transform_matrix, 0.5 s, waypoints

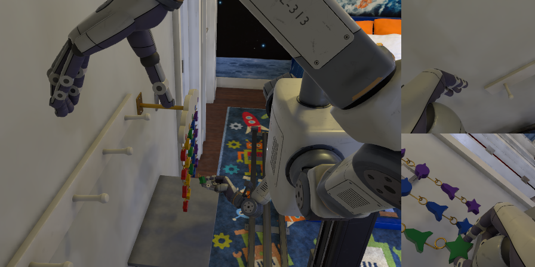R 298 -399 149, 99 -13 4, -13 -99 0, 12, tips 15 27 124, 16 61 125, 7 45 63, -10 43 56, -22 41 51. L 413 369 921, 0 0 -100, -100 0 0, 96, tips 15 12 123, 21 -106 124, 4 -106 125, -13 -107 122, -28 -104 102. Base. Camera 310 763 1120, 1 -85 -53, -100 -1 0
right matrix: -0.045 -0.130 0.991 0.298 0.003 -0.992 -0.130 -0.399 0.999 -0.003 0.045 0.149; gripper: 0.012; thumb: 0.015 0.027 0.124; index: 0.016 0.061 0.125; middle: 0.007 0.045 0.063; ring: -0.010 0.043 0.056; little: -0.022 0.041 0.051
left matrix: 0.001 -1.000 0.001 0.413 -1.000 -0.001 -0.001 0.369 0.001 -0.001 -1.000 0.921; gripper: 0.096; thumb: 0.015 0.012 0.123; index: 0.021 -0.106 0.124; middle: 0.004 -0.106 0.125; ring: -0.013 -0.107 0.122; little: -0.028 -0.104 0.102
base: 0.000 0.000 0.000

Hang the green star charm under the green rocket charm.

right matrix: -0.079 -0.117 0.990 0.326 0.011 -0.993 -0.116 -0.405 0.997 0.002 0.080 0.147; gripper: 0.000; thumb: 0.016 0.039 0.122; index: 0.017 0.050 0.122; little: -0.021 0.041 0.051
left matrix: 0.001 -1.000 0.000 0.413 -1.000 -0.001 -0.001 0.369 0.001 0.000 -1.000 0.920
